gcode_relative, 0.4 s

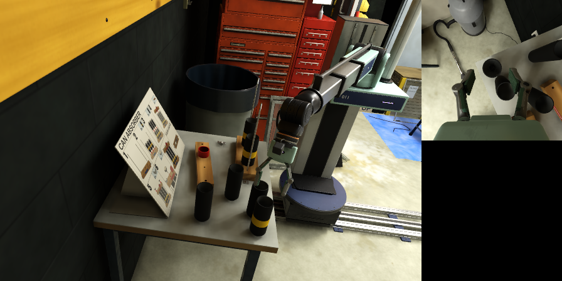R 874 -474 180, 46 -16 -87, -34 -94 0, 69. Camera 1521 -625 731, -84 -5 -54, -12 99 9

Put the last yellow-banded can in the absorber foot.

G91 G1 X7.7 Y-2.9 Z-25.7
